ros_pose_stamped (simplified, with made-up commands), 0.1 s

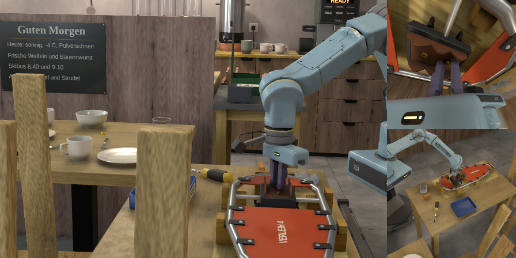R 603 320 74, 1 0 -100, 28 -96 0, 14. Base. Camera 1077 1417 445, -25 -95 -21, -97 25 2
pose: {position: {x: 0.6032, y: 0.3200, z: 0.0743}, orientation: {x: -0.990, y: -0.143, z: -0.005, w: 0.000}}
gripper: {position: 0.0141}
base: {forward: 0.0000, left: 0.0000, turn_left: 0.000}

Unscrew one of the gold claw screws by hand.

pose: {position: {x: 0.6028, y: 0.3220, z: 0.0743}, orientation: {x: -0.989, y: -0.147, z: -0.005, w: 0.000}}
gripper: {position: 0.0001}
base: {forward: 0.0001, left: 0.0002, turn_left: 0.000}
